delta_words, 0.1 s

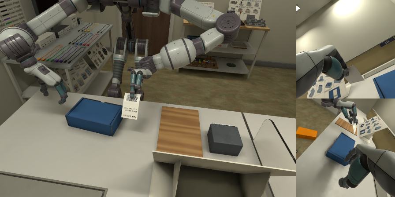R -423 540 708, -12 99 4, 94 13 -30, 69, tips 21 13 153, 30 103 155, 6 103 154. L -49 504 679, -16 56 -81, 7 83 55, 0, tips 21 -50 153, 25 -65 155, 9 -56 79. Base. Camera 681, 2 61 79, 100 -3 0

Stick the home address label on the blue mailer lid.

R tipaway 0 open 1t500500500i500500500m500500500 L left 60 away 9 tipaway 0t501493498i501508497m500501501 B500500500
